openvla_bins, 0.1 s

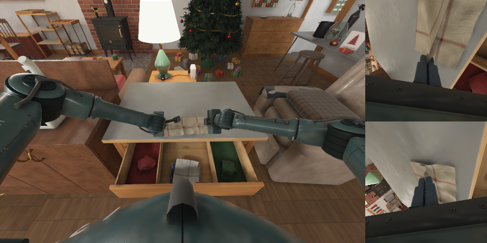R 125 7 711, -21 6 98, 2 100 -6, 2. L -116 17 699, -9 5 99, 1 100 -5, 2. Base. Head 0 45. Camera 1320, 0 -71 -71

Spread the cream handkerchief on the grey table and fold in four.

129 132 129 129 128 128 0 129 132 128 129 127 128 0 128 128 128 128 128
